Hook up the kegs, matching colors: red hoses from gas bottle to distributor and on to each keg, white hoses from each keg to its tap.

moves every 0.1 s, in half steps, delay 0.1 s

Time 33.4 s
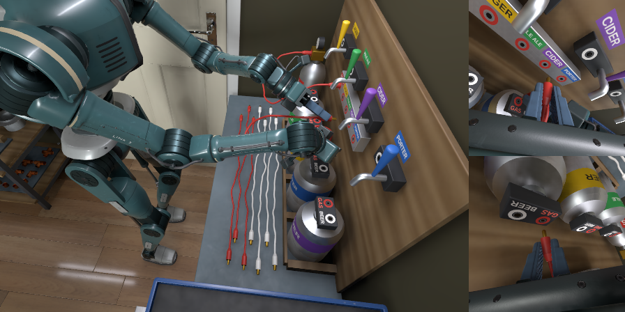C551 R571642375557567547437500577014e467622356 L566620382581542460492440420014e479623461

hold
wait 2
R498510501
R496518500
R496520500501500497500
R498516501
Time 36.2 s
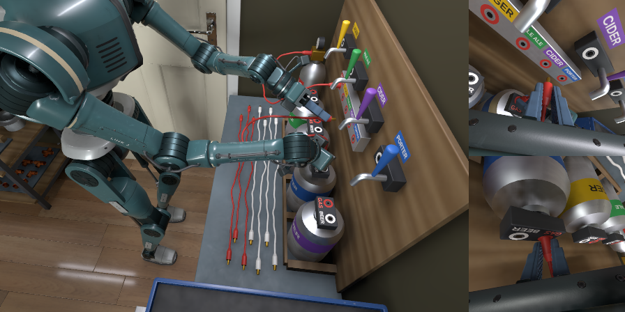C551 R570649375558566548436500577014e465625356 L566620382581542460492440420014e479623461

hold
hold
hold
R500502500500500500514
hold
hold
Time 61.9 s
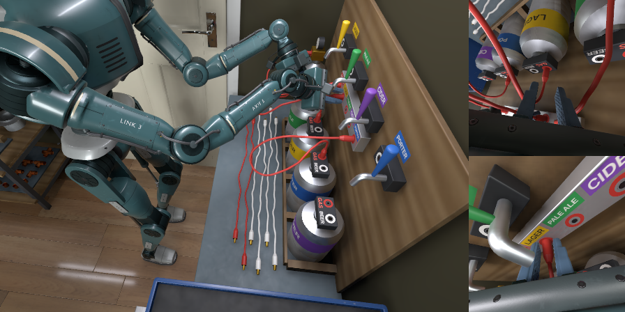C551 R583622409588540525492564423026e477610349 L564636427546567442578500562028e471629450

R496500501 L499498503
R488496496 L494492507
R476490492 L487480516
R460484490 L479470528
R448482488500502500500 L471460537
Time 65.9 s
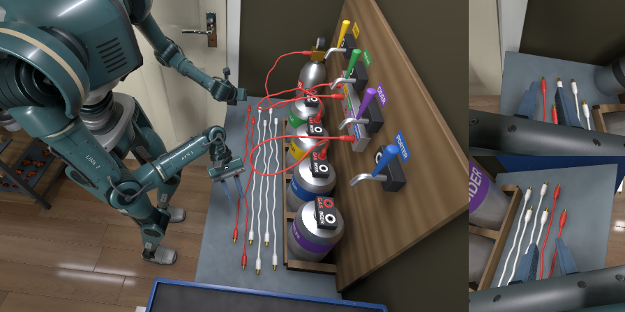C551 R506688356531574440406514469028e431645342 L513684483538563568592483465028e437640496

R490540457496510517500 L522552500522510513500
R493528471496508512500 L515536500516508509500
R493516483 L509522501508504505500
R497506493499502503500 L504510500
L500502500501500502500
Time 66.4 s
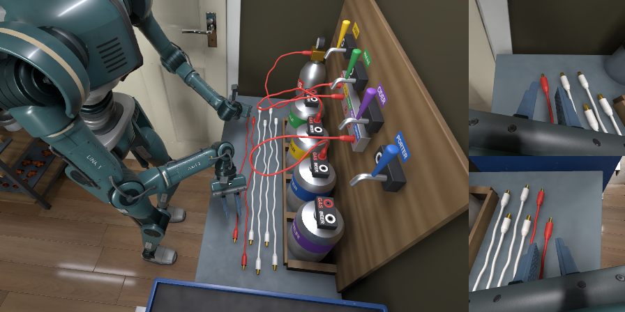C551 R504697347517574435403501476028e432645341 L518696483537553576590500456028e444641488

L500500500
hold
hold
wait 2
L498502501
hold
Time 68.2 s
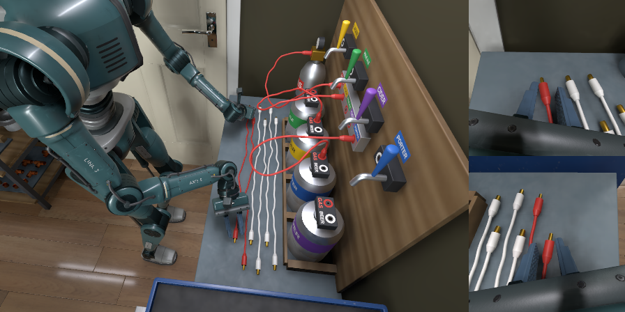C551 R506706335516574435403500476028e433644337 L523707492537553576590500456028e447641487

R501512502 L500512500
R500506500
hold
hold
R500506500500500500471
hold
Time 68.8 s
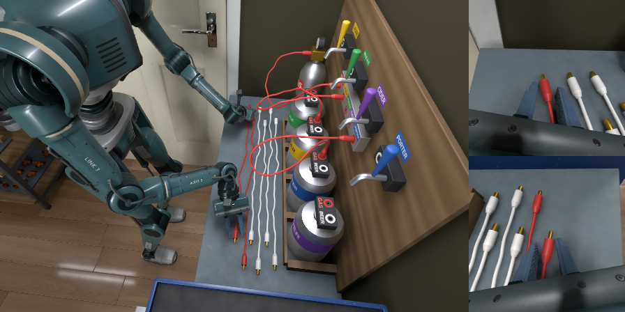C551 R506708335516574435403500476028e434644338 L523708492537552577590500456028e448641485

L500506500
hold
hold
hold
L500506500498500501471
hold
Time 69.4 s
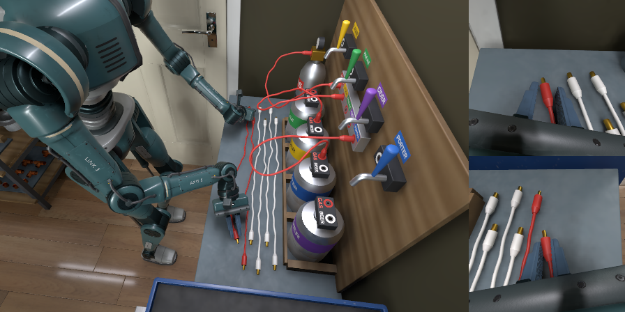C551 R506708335516574434403500476014e434644338 L523708492537552577590500456028e448641485

L504506499
hold
hold
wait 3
R501496502 L502498495
R499484503 L499486487
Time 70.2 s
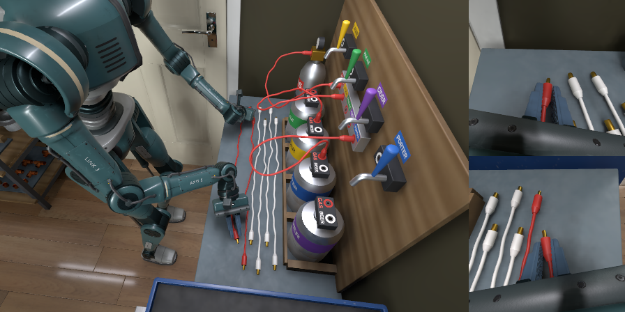C551 R506708335516574435403500476014e434644338 L522708492537552577590500457014e448641485

R496462506503500497500 L492466473497502499500
R492444507506502493500 L485452456497504497500
R492432507512506487500 L483444436493508494500
R492428507517510483500 L482442421491512493500
R495424504521512477500 L482440410487516490500
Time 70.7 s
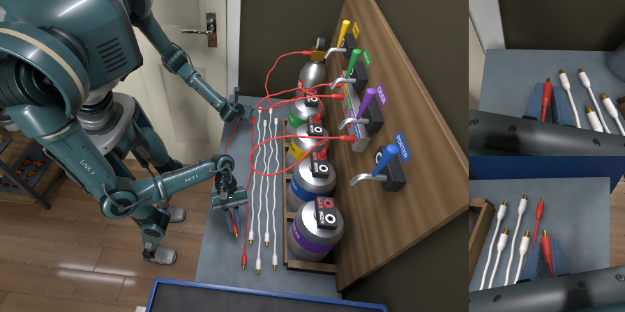C551 R505697336520576438403507477014e429644334 L520699483541554573588496453014e444641488

R496424501525512475500 L483442406484518487500
R499424498527512475500 L484442403483520485500
R502424495527510475500 L484442403483520485500
R507424491527510475500 L486438404483520485500
R510424487528510474500 L487434406483522485500
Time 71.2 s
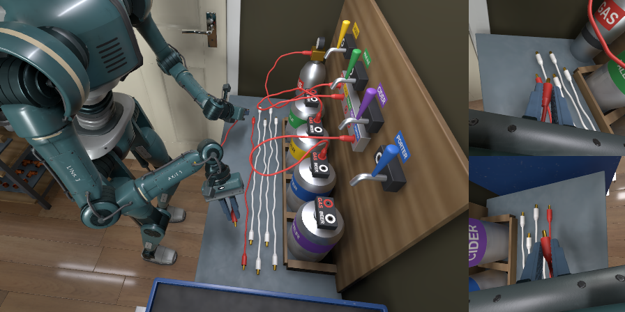C551 R504676337532583454406532492014e421645328 L516683458558558557578479441014e439643487

R515424488529510476500e487500494 L487430411486522486500
R518424486530508478500e496500500 L488424414486522486500
R523426487532508479500 L494420419486522486500
R528428485533508481500 L497416422486524486500
R533430485534508482500 L501412425488524485500
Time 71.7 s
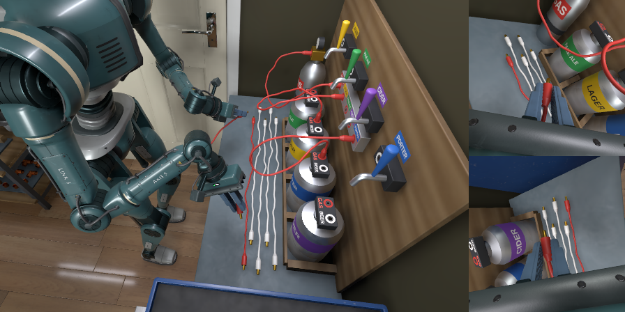C551 R508656333547584474415551511014e419644326 L513664435575555536561461431014e440644483

R539432485535508484500 L506410427489524487500
R546436486535508486500 L517412427489526487500
R552442486536508488500 L525414426489526489500
R560450487537508490500 L537422425492526490500
R565456490536508492500e567484519 L551428427492528490500
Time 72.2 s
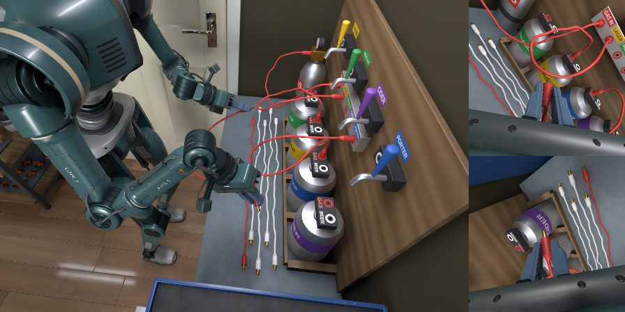C551 R519639329558582497424555534014e430642327 L516640415587549512540448425014e448643475

R571466494536510494500 L566442427493528492500
R575476499537512496500 L577454429493530494500
R579490504536512499500 L585464432493530494500
R578500508535514501500 L591474436494530496500
R576512513536514503500 L597486445495530498500
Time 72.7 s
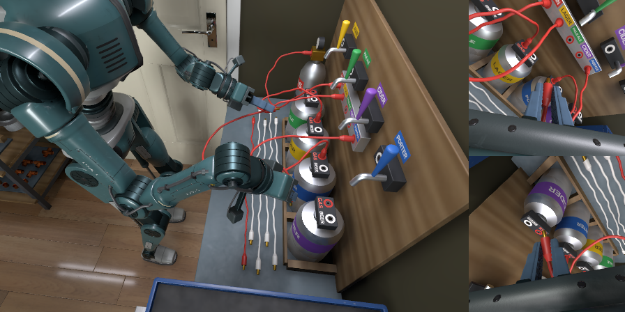C551 R538631328562576518430543558014e447637332 L533626396589542486516441421014e463637468

R573520517536516505500 L601492452494530500500
R572528519534516506500 L603498462494528502500
R568530521533518507500e541472529 L602502471496524501500
R563532518531518507500 L593504481498518501500
R555530515528518506500 L577504489498512501500
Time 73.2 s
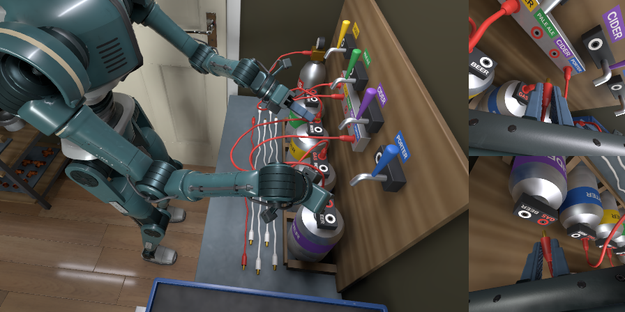C551 R557636333562571534438517577014e459629338 L559623384583541462496437422014e477625465

R539522511521514505500 L554504496
R524514508514510503500 L533504498
R512508504507506502500 L515502500
hold
hold
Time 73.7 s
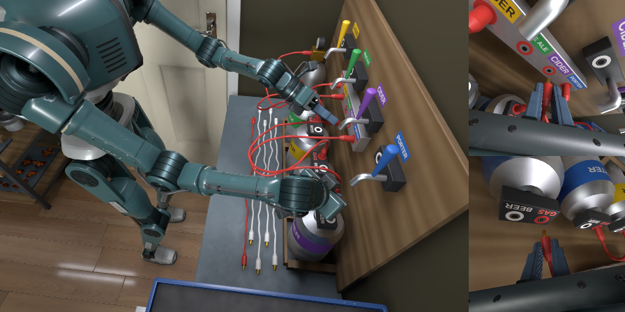C551 R567641336563566540447500585014e465625341 L572624381581541457492437423014e483619463

hold
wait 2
R495508498499500503500 L508500499
R492516495 L516502498
R493518494501502502500 L518500497
R497518497 L516500498
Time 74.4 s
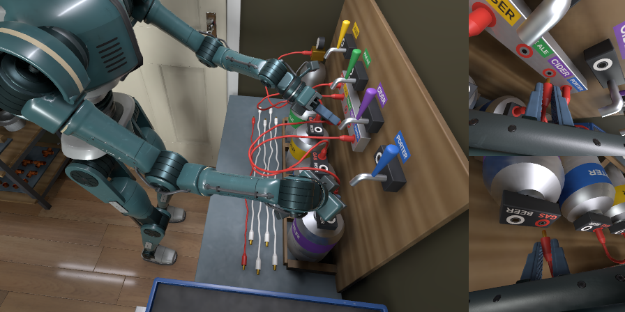C551 R566643335563567539447500585014e464626341 L574624382581541458492437423014e483618462

R498518501 L516500498
R499518503 L518500497
R500512500 L512500497498500501500
hold
hold
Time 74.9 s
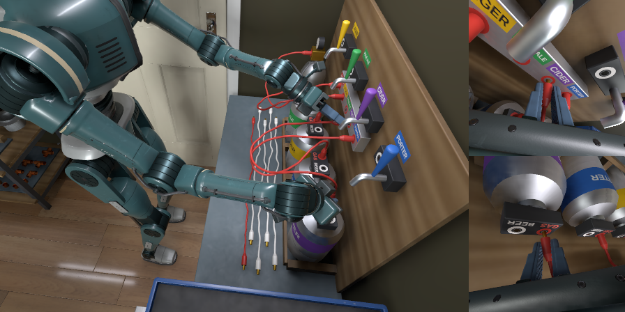C551 R566646335564566539448500585014e463627341 L577624381581541457492436423014e485615460

hold
R498518501498498505500 L515502500501498497500
R496530501498498507500 L525502503
R494542502500498511500 L534502504501496497500
R493548503499498513500 L536502505
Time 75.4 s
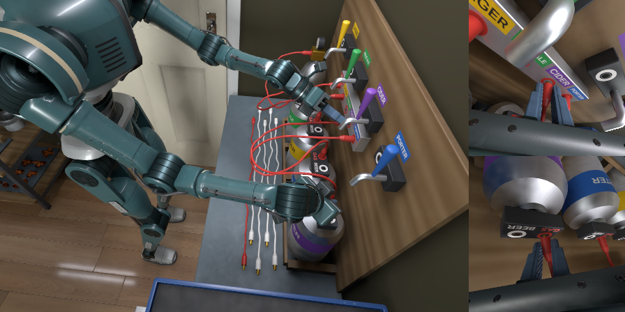C551 R566648335563567539447501585014e463627341 L579624381581541457492436423014e485615460

R491558504498498516500 L544504509500494496500
R489562504498498518500 L547504510
R487560505 L545504510500492496500
R489558504 L539504511
R491542504499498513500 L528502506501496497500
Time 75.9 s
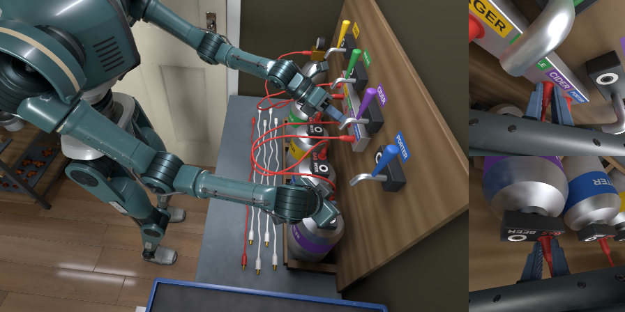C551 R566649335564567539448500585014e463626340 L580624381581541458492436423014e486613458

R494524500499498509500 L517502504499498498500
R496512500498498507500 L509502501499498498500
R497504499499498503500 L504502500500500500500
R499502498 L503500501
hold
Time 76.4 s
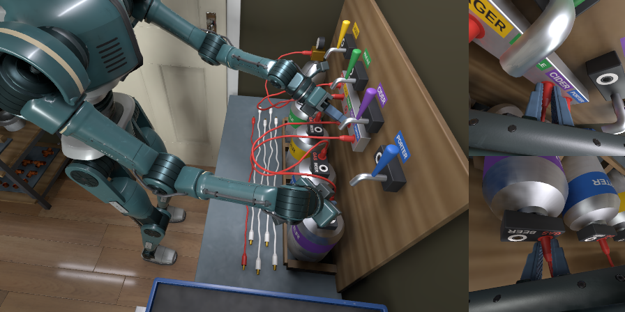C551 R566649335563567539447500585014e463627340 L580624381581541457492436423014e486614459

hold
R499500498500500500514 L502502499500500500514
hold
hold
R500500500 L500500500
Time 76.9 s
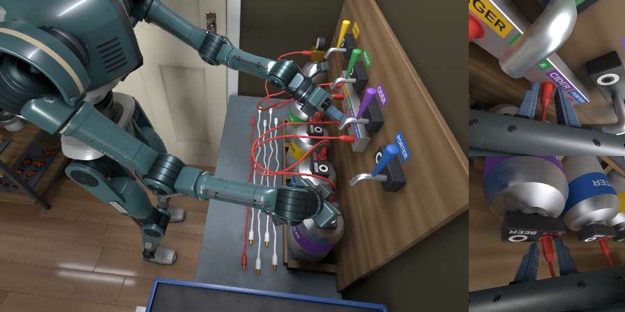C551 R566649335563567539447500585028e462627340 L580624381581541457492436423028e486614459

R498500501 L498498501
R495494498 L491496506
R486486492 L482492509
R477472485496500500500e492508501 L463486516
R467462481491496499500e490510497 L447478523
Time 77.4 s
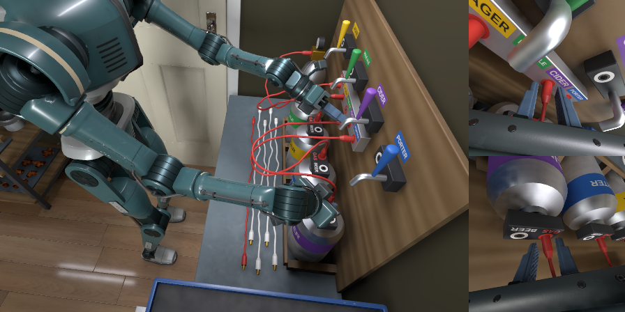C551 R563647334563567539447500585028e462628340 L578622382581541457492436423028e485615461

R459452477485492500500 L432478529499498498500
R453450473476488499500 L424476530499496496500
R451450474469486497500 L417480530500492494500e461542532
R450450477466484496500 L415484531496488491500
R449452479464486497500 L414492532493482488500
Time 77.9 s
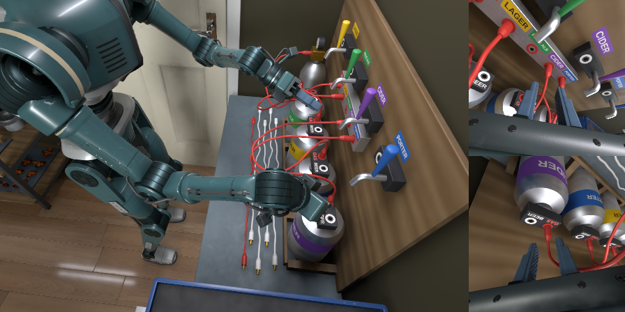C551 R552634327561573530440518578028e458630337 L558617390584538460493436424028e479623471

R445456481463488499500 L414498532492476486500
R440462485464488501500 L414506533492472486500
R435470489464488501500 L415512535491472488500
R432484496463490504500 L418522536492470495500
R431500504462490506500e461518483 L421530539492468501500
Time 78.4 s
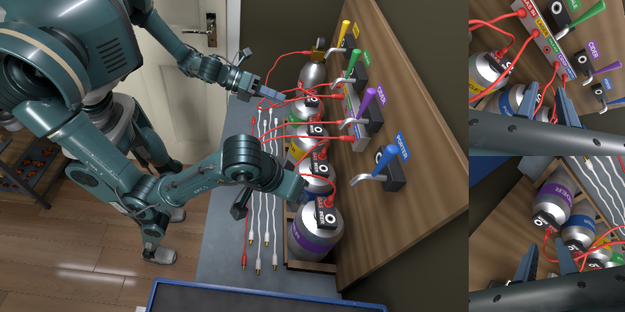C551 R536624323559580510432542560028e452633329 L536618399594526478502431428028e463636474

R434518507462492506500e454522488 L426542542494470507500
R437532510462492508500 L429552543496472512500
R444546511463492510500 L435562543500472517500
R451556513464494512500 L444570543504474520500
R459564510465494514500 L454578546505478524500
